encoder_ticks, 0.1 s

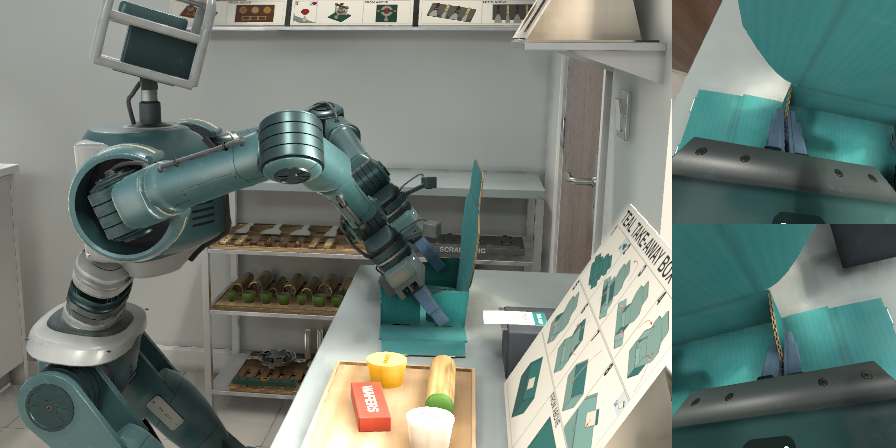R joints 114 25 -127 110 -120 58 -80, 536 -109 19, 61 -3 -79, -5 -100 1, 3. L joints 106 35 -111 111 -122 66 -95, 543 114 52, 63 -3 -77, -4 -100 1, 2. Torso joints 299. Base. Camera 447 -1511 476, -6 98 -21, 100 6 0
3345,2337,606,3296,679,2713,1134,3,3249,2446,790,3308,655,2795,964,2,299,0,0,2048

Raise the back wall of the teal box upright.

3338,2336,600,3300,665,2711,1142,0,3250,2436,797,3273,718,2792,916,0,298,0,0,2048
